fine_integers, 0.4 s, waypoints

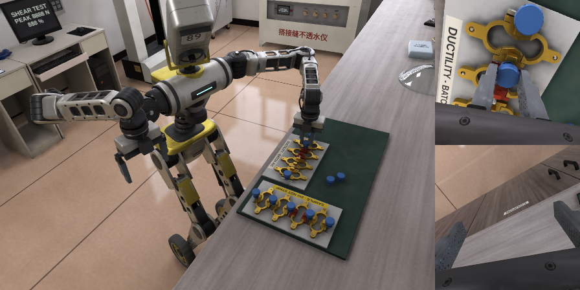R 292 -362 297, 0 0 -100, 0 100 0, 110. L 389 270 64, 0 0 -100, 93 37 0, 26. Base. Camera 934 -608 881, -61 48 -63, 66 74 -8
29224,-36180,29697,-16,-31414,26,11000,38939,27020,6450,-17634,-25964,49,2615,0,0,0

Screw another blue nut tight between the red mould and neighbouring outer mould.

29219,-36179,29696,-16,-31413,27,11000,38932,27019,6076,-22824,-21538,29,6,-1,-2,1
